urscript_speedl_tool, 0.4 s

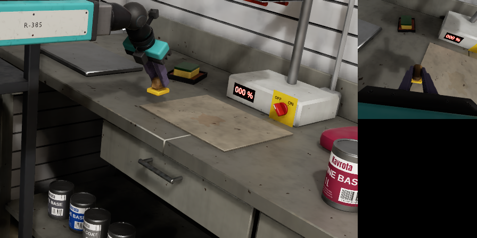R 6 507 1706, 33 78 53, 84 1 -55, 27. Camera 1464, 4 34 94, 99 -12 0

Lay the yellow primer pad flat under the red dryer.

speedl(in_tool([0.004, 0.247, 0.022, -0.41, -0.01, 0.50]), a=5)
rq_move(255)
